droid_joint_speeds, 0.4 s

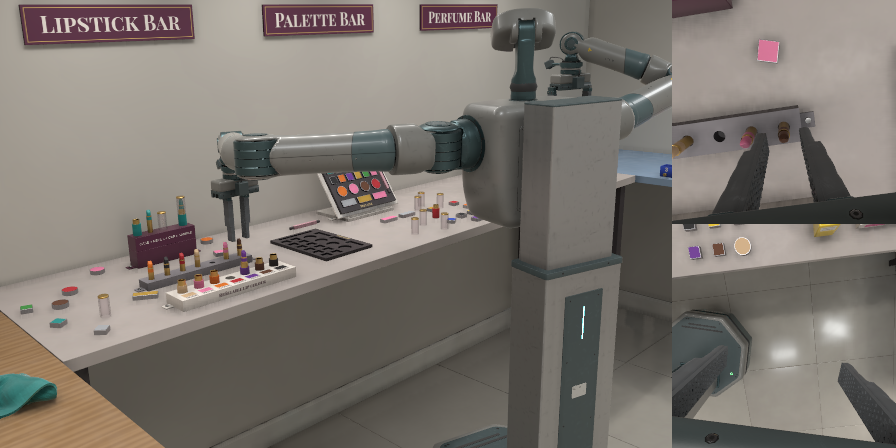R joints 161 80 -131 120 -65 110 -139, 381 -475 308, 0 0 -100, 0 -100 0, 128. L joints 94 78 -97 92 -89 87 29, 529 601 80, 0 0 -100, 26 -97 0, 36. Torso joints 687. Base. Camera -1314 1193 622, 87 -42 -26, -45 -89 -3

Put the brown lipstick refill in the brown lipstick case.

[0.00, 0.00, 0.00, 0.00, 0.00, 0.00, 0.00, 0.00, -0.07, 0.00, -0.01, 0.00, -0.02, -0.07, 0.00, 0.72, 0.000, 0.000, 0.000, 0.000]
